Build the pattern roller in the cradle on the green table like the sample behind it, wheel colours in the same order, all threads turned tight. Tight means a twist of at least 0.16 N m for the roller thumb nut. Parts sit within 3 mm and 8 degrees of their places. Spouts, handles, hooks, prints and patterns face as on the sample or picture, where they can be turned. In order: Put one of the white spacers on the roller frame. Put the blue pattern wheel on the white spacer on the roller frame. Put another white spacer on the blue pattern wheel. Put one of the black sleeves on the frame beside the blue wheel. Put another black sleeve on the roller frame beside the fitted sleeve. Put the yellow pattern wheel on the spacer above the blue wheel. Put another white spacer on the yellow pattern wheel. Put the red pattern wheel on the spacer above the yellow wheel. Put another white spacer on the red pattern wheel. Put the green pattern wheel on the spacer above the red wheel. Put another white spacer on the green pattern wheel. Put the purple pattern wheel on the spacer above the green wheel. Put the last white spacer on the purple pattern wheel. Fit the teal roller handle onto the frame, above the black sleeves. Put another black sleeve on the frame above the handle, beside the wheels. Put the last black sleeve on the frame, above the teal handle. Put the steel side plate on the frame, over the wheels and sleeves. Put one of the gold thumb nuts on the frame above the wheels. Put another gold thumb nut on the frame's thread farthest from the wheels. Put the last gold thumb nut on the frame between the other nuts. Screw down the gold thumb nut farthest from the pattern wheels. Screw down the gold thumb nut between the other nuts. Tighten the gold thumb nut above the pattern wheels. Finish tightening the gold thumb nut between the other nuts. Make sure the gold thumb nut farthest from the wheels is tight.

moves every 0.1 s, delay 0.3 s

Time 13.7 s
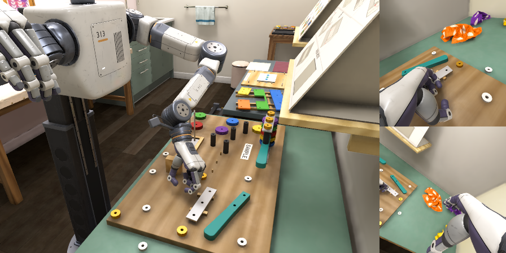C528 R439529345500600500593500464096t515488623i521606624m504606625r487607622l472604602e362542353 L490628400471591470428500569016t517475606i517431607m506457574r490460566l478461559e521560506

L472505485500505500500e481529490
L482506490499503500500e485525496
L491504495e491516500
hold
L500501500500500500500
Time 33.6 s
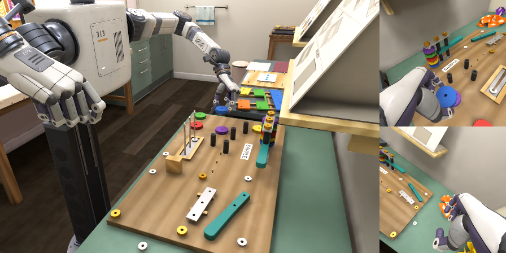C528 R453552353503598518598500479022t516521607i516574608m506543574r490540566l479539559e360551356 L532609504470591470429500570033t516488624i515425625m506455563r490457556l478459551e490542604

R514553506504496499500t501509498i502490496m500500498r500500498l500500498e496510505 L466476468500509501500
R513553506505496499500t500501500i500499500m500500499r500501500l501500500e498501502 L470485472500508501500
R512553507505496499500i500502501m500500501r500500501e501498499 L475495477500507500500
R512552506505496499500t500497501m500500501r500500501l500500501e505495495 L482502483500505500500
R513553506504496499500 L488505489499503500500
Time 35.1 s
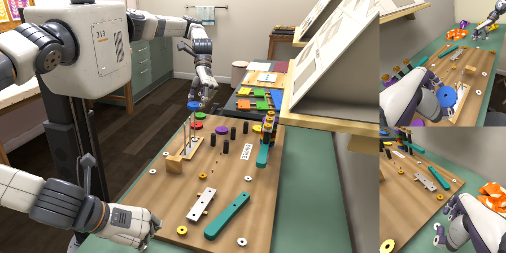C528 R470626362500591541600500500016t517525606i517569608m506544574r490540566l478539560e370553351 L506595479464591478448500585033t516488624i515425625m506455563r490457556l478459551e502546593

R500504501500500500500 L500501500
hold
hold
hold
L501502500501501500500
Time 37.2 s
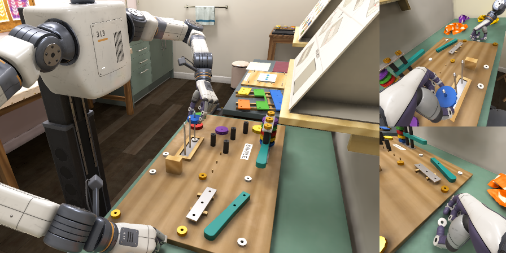C528 R472638364499591542600500502016t517525606i517569608m506544574r490540566l478539560e373567355 L506610479464591479449500586033t516488624i515425625m506455563r490457556l478459551e503552591

L500520500
L500511500
Ri499501500
hold
hold
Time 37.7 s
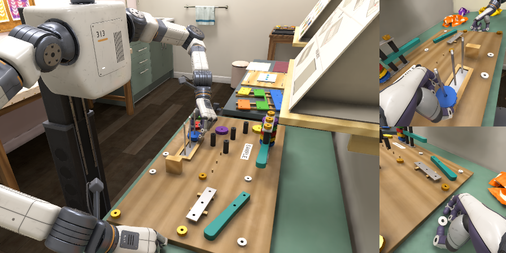C528 R472640364499591542600500502016t517525606i517569608m506544574r490540566l478539560e373568355 L505626479464591479449500586033t516488624i515425625m506455563r490457556l478459551e503558588

hold
Rt500505501i500495500 Lt500489499i501512498
Rt500505500 Lt500496500i500504500
Lt500501500i500499500
Ri501495500 Lt500503500i500497500
Ri501495500 Lt500505500i500495500
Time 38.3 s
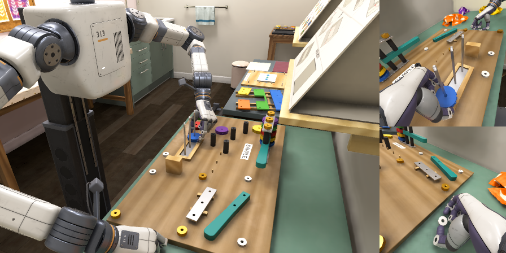C528 R472640364499591542600500502014t517527606i517567608m506544574r490540566l478539560e373568355 L505628479464591479449500586034t515488624i515424625m506455563r490457556l478459551e503558588

Rt500502500i501495500 Lt500505500i500491500m500501505r500502504l500500503
Rt500499500i500499499 Lt500501500i500493500m500502507r500501504l500501503
Rt500501499i500498498m500500499r500500499l501500499 Lt500498500i500497500m500502508r500502507l501502506
Rt500504498i500496497m500500497r500500497l501500497 Lm500500506l500501504
Rt500502499i500498499 Lm500499504r500500504l500500503
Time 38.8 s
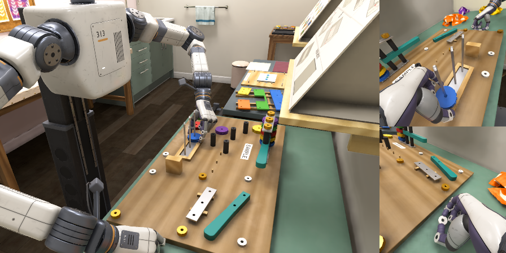C528 R472640364499591542600500502008t518530606i518562608m506544574r490540566l478539560e373568355 L506628479464591479449500586041t515493624i515419626m506456564r490457556l478459551e503558588

Rt500502500i500497500m500500497r500500497 Lm500499503r500500502l500500502
Rm500500497r500500497l500500497 Lr500500502
Rm500500497
Rt500502499i501496499m500500497r500501498 Lr500500502l501500501
Ri501496498m500500497r500501498l500501498 Lr500501501
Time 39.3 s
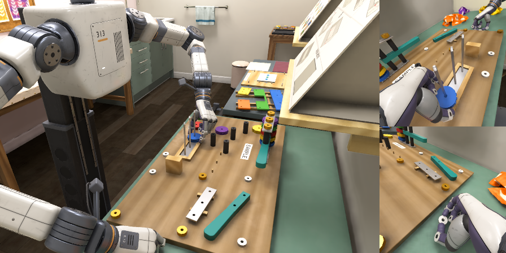C528 R471640364500591542600500502007t518531606i518562608m506544571r490540563l479539557e373568355 L505627479464591479449500586041t515491624i515415626m506456574r490459564l478460558e503558588

Rt500503498i501495497m500500497r500501498
R500499500t500504498i501494497m500500497r500501497l500501498 L501495501500499500500l500501501
R500496500t499502498i500496498m500501498l500501498 L502486502
R500489501t499501499i500497499r499501499l500501499 L506476506500498500500
R500483502500499500500m500500501 L512468513500495500500
R502478506500497500500r500500501l500500501 L518463521500492500500
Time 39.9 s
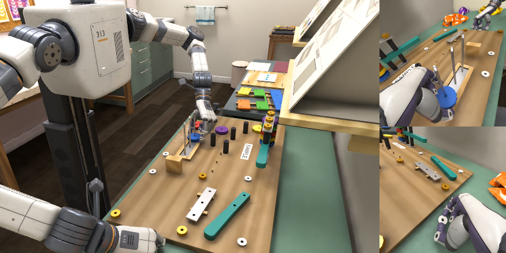C528 R471640364499591542600500502007t518531606i518562608m506544565r490541559l479540553e373568355 L506627479464591479448500586041t515491624i515415626m506456574r490460566l479460559e503558589

R504475512500495500500m500500502 L523459526500490500500
R507476523500491500500 L526458528500490500500
R511479534500487500500 L527458529500489500500
R514482543501483500500 L526459529500489500500
R515483549501481500500 L526461528500489500500
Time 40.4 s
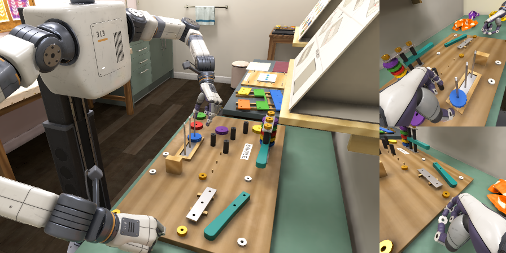C528 R472631366498591542600500505007t518531606i518562608m506544566r490542558l478541553e373562353 L513611486467591475440500580041t515491624i515415626m506456574r490460566l479461560e497548597

R515482550500480500500 L525469527500490500500
R515482550500480500500 L524482525500491500500
R516481551500481500500 L520494522500492500500
R516482551500481500500 L517503517500493500500
R516482550500481500500 L511506511
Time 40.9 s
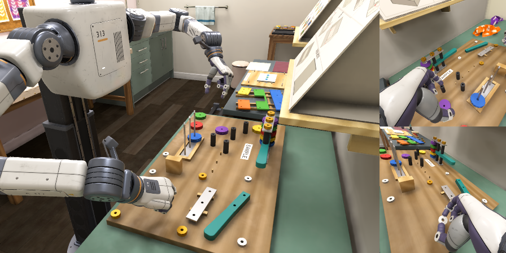C528 R478622387486591540594500533007t518531606i518562608m506545566r490542558l478541553e382569353 L526591501472591469426500567041t515491624i515415626m506456574r490460566l479461560e486538606

R515482550500480500500 L505504506500498500500
R515482550501481500500
R515482550501481500500
R515481551500480500500
R516481551500480500500
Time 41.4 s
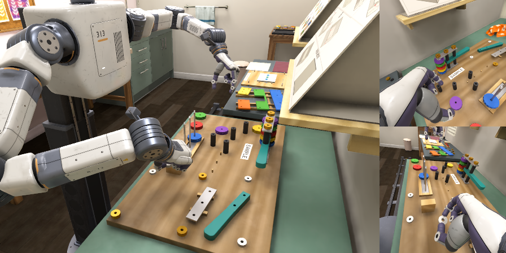C528 R484613410475591534580500560007t518531606i518562608m506545566r490542558l478541553e404582357 L533591508475591466420500560041t515491624i515415626m506456574r490460566l479461560e482536608

R516482551500481500500
R515483550500481500500
R514485551500481500500
R514489550500481500500
R515493551500481500500i501496498r500500501l501500501
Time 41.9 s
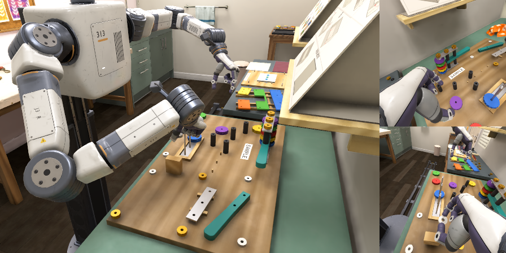C528 R492603438464591522552500586007t518531606i518562608m506545566r490542558l478541553e433588368 L533591508475591466420500559041t515491624i515415626m506456574r490460566l479461560e482536609

R515496551501481500500i501495498r499500500l501500500
R514498548501482500500t500502499m500500499e542482536
R512499544500483500500t500503498i501494497m500500498r500501498l500500498e537479533
R510502534500487499500m500500497r500501498l500501498
R507505525501491499500t500504498i501493497r500501498
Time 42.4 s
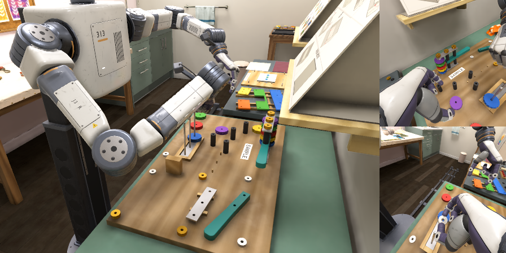C528 R499598463458590508520500598007t518531606i518562608m506545566r490542559l479541553e459585387 L533591508475591466420500559041t515491624i515415626m506456574r490460566l479461560e482536609

R504506514500495500500
R502503506500497500500t499503498i501494497r500501499 L500500499
Rt499501499i501496498
Rt499500499m500500501r500500501l500499501
Rm500500502r500499502
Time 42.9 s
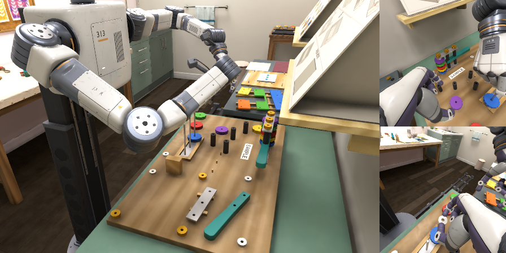C528 R504599479457590499499500600007t518531606i518562608m506545563r490543557l478542551e471579402 L533591508475591466420500559041t515491624i515415626m506456574r490460566l479461560e482536609

R500501500m500500503l501499502
R500503499i500497498r500499502
R501505499
R501506499
R501506500501500499500
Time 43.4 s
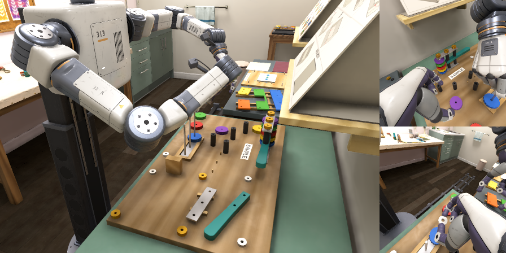C528 R504600479457590499498500600007t517530606i518561608m506544565r490542558l478541552e471579402 L533591508475591466420500559041t515491624i515415626m506456574r490460566l479461560e482536608

R500506500
R500506500
R500504500
R500502500
hold
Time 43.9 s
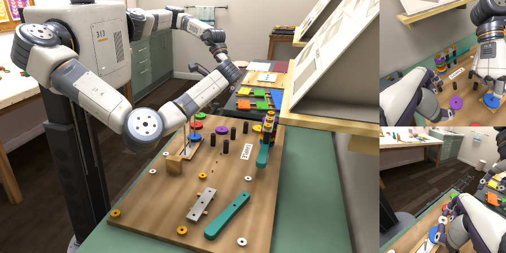C528 R504602479458591500498499600008t517530606i518561608m506545566r490542559l479541553e470580402 L533591508475591466420500559041t515491624i515415626m506456574r490460566l479461560e482536608

hold
hold
R500509500
R500519500
R500529500
R500533500
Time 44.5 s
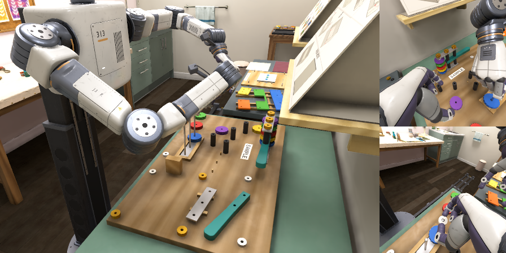C528 R504604479458591500498499600008t517530606i518561608m506545566r490542559l479541553e470581402 L533591508475591466420500559041t515491624i515415626m506456574r490460566l479461560e482536608

R500536499
R500536500
R500532500
R500525500
R500516500
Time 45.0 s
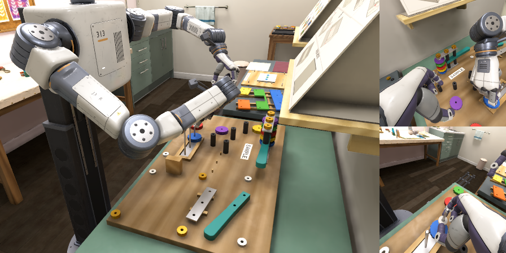C528 R504616479458591500498499600008t517530606i518561608m506545566r490542559l479541553e467586403 L533591508475591466420500559041t515491624i515415626m506456574r490460566l479461560e482536608

R500509500
R500504500
hold
hold
Ri500498499 Lt500494500i500505500
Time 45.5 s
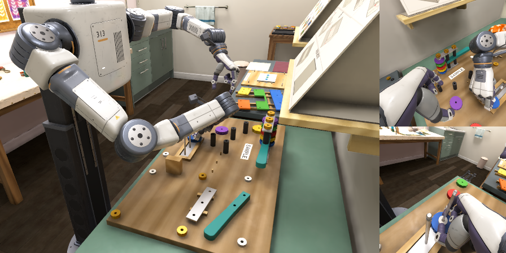C528 R504629479458591500498499600008t517530606i518562608m506545566r490542559l479541553e464589405 L533591508475591466420500559041t515491624i515415626m506456574r490460566l479461560e482536608

Ri500499500 Lt500488500i500511500
Rt500499500i500501500 Li500511500
Rt500496501i500503500 Lt500490500
Rt500495500i500504499 Lt500498500i500506500
Lt500498500
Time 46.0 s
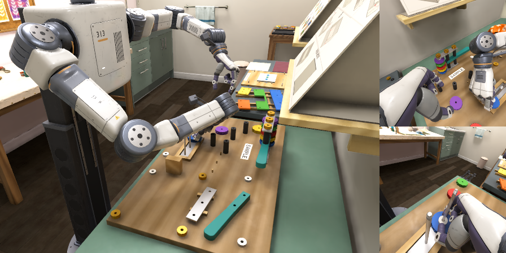C528 R504629479458591500498499600008t517530606i518562608m506545566r490542559l479541553e464589405 L533591508475591466420500559030t515484624i515422626m506456574r490460566l479461560e482536608

Lt500501500
Ri499502500m500500501r500500501l500500501 Lt500495499i501507499m500500499r500499499l500500499
R500499500t500501500m500499504r500499503 Lt500498500i500501500m500500501r500499500l501500500
R500491500m500499505r500498503l500499502 L500500499m500500501
R501479500m500500505r500498503 L499499498500501500500m500500501r500500501
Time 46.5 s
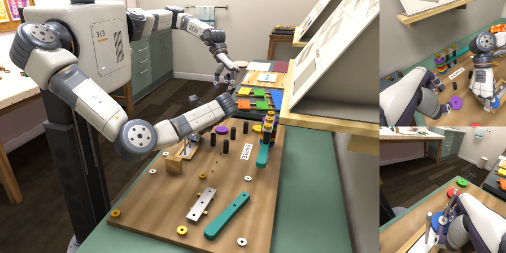C528 R504629479458591500498499600015t517525606i518566607m506545566r490542559l479541553e464589405 L533591508475591466420500559021t515479624i515430626m506456574r490460566l479461560e482536608

R501465500m500500504r500499503l500500502 L499498496500502500500
R500455500l500500502e511484492 L498497494500503500500
R499449499500501501500r500500502 L498496492500503500500
R498450497m500500501l500500502 L497496489500504500500
R496458492500504500500r500501501 L495501481500507500500
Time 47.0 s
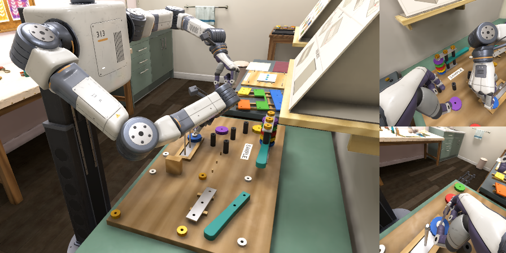C528 R504619479458591500498499600014t517526606i517567607m506544573r490539564l478540556e466587404 L533590507475591467421500561018t515477624i515431626m506457575r490460566l479461560e482536608

R493470485500507500500r500501501 L493510474500511500500
R489482475500511501500l501499502 L491522467500514501500e530513480
R485489468500514501500l500499501 L490532461500516501500
R481494461500517501500l500499501 L489538458500517500500
R479496458500519500500 L488539459500516500500
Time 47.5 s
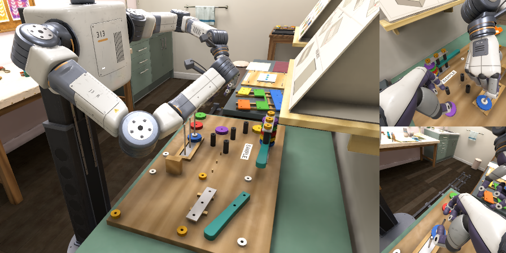C528 R502598475459591503505499600014t517526606i517568607m506544574r490540566l478540558e469581398 L530592499471591470429500570018t515477624i515431626m506457575r490460566l479461560e489539604

R478497456500521500500 L488537462500515500500
R478497456500521500500 L489533465500514500500
R478497456500520501500 L492525473500511500500
R479496457500519501500 L495518482500507499500
R478496456500520501500 L497509492499504499500
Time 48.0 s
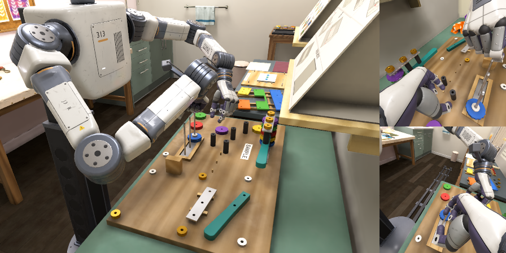C528 R492595455462591516537499593014t517526606i517568607m506544574r490540566l478539560e451584377 L524610479463591480452499587018t515477624i515431626m506457575r490460566l479461560e506550589

R478496457500520500500 L498503498
R479498460500519500500 L500500500500500500500
R482500464500517501500
R487504472500512501500
R491507481499508500500
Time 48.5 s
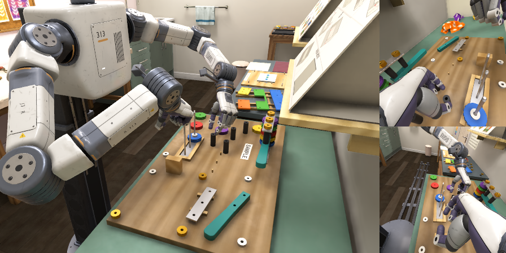C528 R483594436468591527564499577014t517526606i517568607m506544574r490540566l478539560e423581358 L522617472461591483460500592018t515477624i515431626m506457575r490460566l479461560e511557581

R495505491499504500500
hold
hold
hold
L500505500
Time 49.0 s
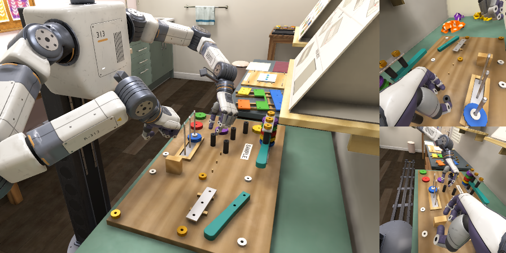C528 R477595423474591533578500562014t517526606i517568607m506544574r490540566l478539560e403573351 L522617472461591483460500592018t515477624i515431626m506457575r490460566l479461560e511557580

L500511501
L501516501e501503497
L501516500
L501514500
L500510500
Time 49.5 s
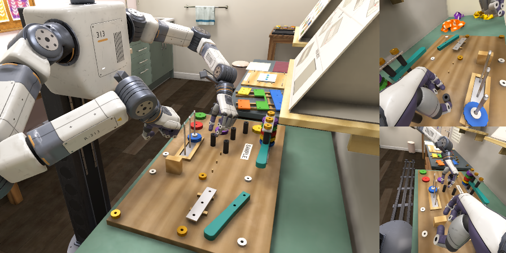C528 R477595423474591533578500562014t517526606i517568607m506544574r490540566l478539560e403573351 L522620472461591483460500592018t515477624i515431626m506457575r490460566l479461560e511557580

hold
L500501500
hold
hold
L500500500t500495500i500506500
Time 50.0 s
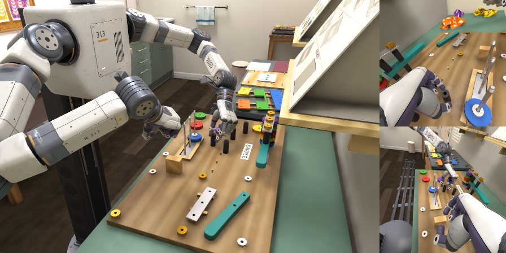C528 R477595423474591533578500562014t517526606i517568607m506544574r490540566l478539560e403573351 L523625472461591483460500592018t515477624i515431626m506457575r490460566l479461560e511559579

hold
Lt500495500i500507500
Lt500495500i501507500
Lt500496500i501507500
Lt500496500i501507500
Lt500498499i500504498m500500499
Lt501493498i501508497m500500498r500500498l500499498
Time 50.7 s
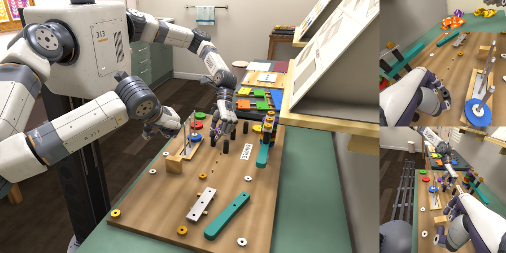C528 R477595423474591533578500562014t517526606i517568607m506544574r490540566l478539560e403573351 L523625472461591483460500592008t515471625i516439626m506457575r490460566l479461560e511559579

Lt501488496i502511495m500500497r500500497l500500497
Lt501487496m500500497
Li502511496m500500497r500500497l500500497
Lm500500497r500500497
Lm500500497l501499498
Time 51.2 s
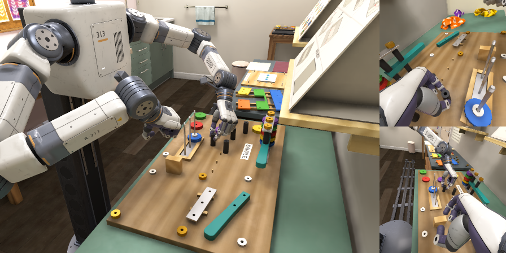C528 R477595423474591533578500562014t517526606i517568607m506544574r490540566l478539560e403573351 L523625472461591483460500592006t515470624i516442625m506456572r490460564l479461558e511559579

Lm500500497r500500497l501499498
hold
Lm500500497r500500497l500500498
L500497500
L500492500t502489497m500500497r499499498l500500498
L500485500
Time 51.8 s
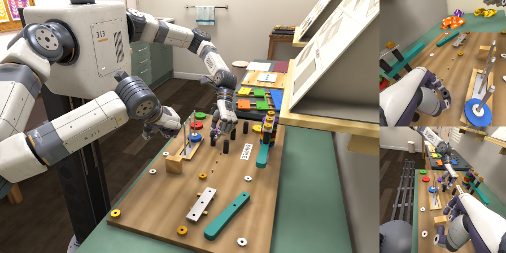C528 R477595423474591533578500562014t517526606i517568607m506544574r490540566l478539560e403573351 L523625472461591483460500592006t515469624i517441625m506456567r491460559l479460554e511559579

L498479499500501500500
L494472498500505500500t502488497m500499498r500499499l500499499
L488467497500510500500
L483464495500515500500
L479463493500518501500r500499499l500499500
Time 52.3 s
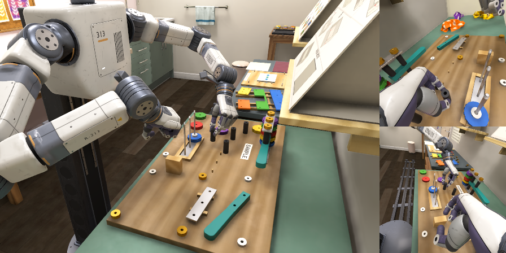C528 R477595423474591533578500562014t517526606i517568607m506544574r490540566l478539560e403573351 L523619472461591483460500592006t515469624i517441625m507456564r490459557l479460552e511557580

L477463492500520501500e511490488
L476462492500521500500e513487484
L477463492500520500500
L477466493500519500500
R500501500 L479476494500517501500
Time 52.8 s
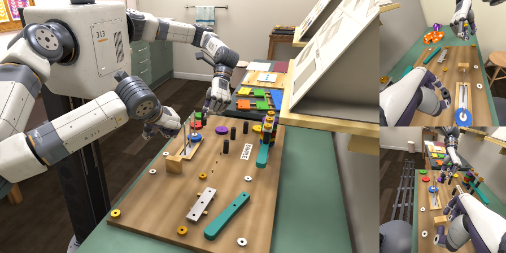C528 R477595423474591533578500562014t517526606i517568607m506544574r490540566l478539560e403573351 L513600470458591495489500599006t516469624i517441625m507455563r490458556l478458551e514552577

L483486495500515501500
L488498496500511501500
L491505497500508500500
L495506498
hold
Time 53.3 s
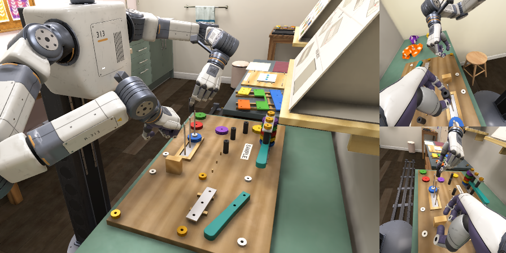C528 R477595423474591533578500562014t517526606i517568607m506544574r490540566l478539560e403573352 L502587467459591508519500598006t516469624i517441625m507455563r490458556l478458551e520549568

hold
hold
L501503500500500501500
L501506500499500502500
L501507500
L501506500
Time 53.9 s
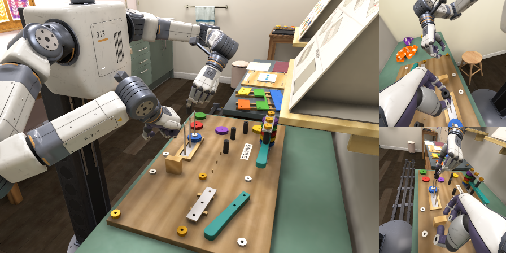C528 R477595423474591533578500562014t517526606i517568607m506544574r490540566l478539560e403573352 L501589466459591510524500597006t516469624i517441625m507455563r490458556l478458551e521550566

L500506500
L500506500
L500504500
hold
hold
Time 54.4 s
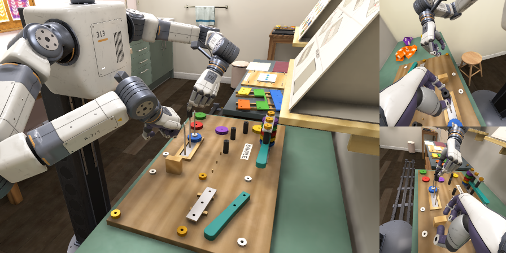C528 R477595423474591533578500562014t517526606i517568607m506544574r490540566l478539560e403573352 L501592466457590509524501597006t516469624i517441625m507455563r490458556l478458551e520552566

hold
L500511500
L500523500
L500535500
L500540500e497514498
L500543500
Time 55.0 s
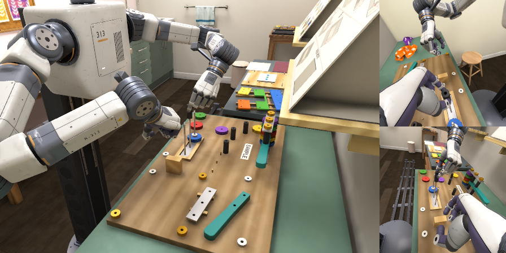C528 R477595423474591533578500562014t517526606i517568607m506544574r490540566l478539560e403573352 L501594466457590509524501597006t516469624i517441625m507455563r490458556l478458551e520553566

L500541500
L499537500
L500532500
L500522500
L500512500
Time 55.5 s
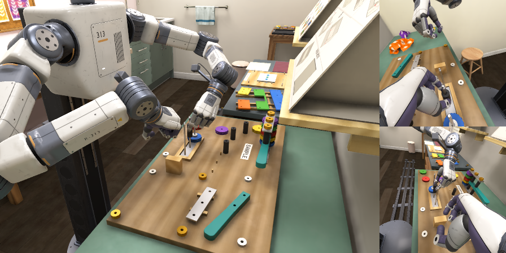C528 R477595423474591533578500562014t517526606i517568607m506544574r490540566l478539560e403574351 L501612466457590509524501597006t516469624i517441625m507455563r490458556l478458551e518561565

L500505500
hold
hold
Lt502491498i500508498
Lt501497499i500503499
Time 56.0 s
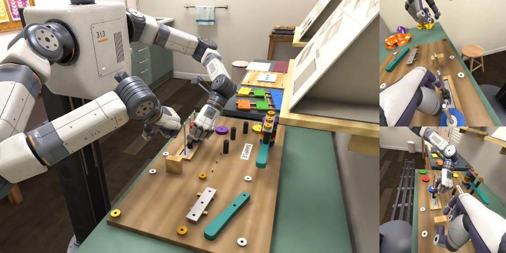C528 R477595423474591533578500562014t517526606i517568607m506544574r490540566l478539560e403574351 L501624466457590509524501597006t516469624i517441625m507455563r490458556l478458551e517566564

Lt500501500i500499500
Lt500504500i501497500
Lt499505500i500495500
Lt499508500i499490499m500501505r500500503l501502502
Lt499504500i499492500m500501504r500501504l501503503
